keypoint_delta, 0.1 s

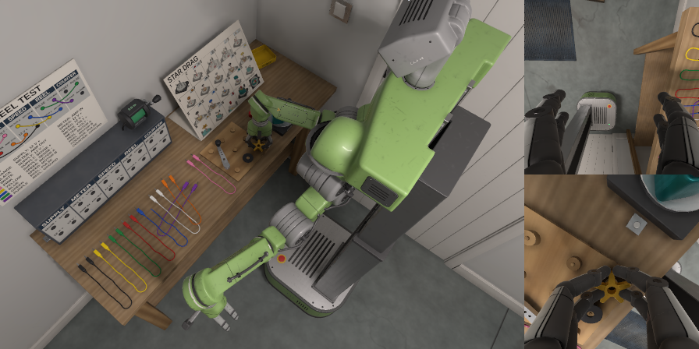R 43 1277 821, 0 100 0, 100 0 -5, 2, tips 18 -8 145, 18 9 145, -18 17 146, -18 -18 146. L -95 1119 165, 0 100 1, -79 -1 62, 126, tips 18 74 147, 18 -74 147, -18 -74 147, -18 74 147. Base. Camera 1309, 4 88 47, 100 -4 0

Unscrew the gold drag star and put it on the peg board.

R500502499495499501504499501t500499500i500501500m500501500r500499500 L500500500 B500500500
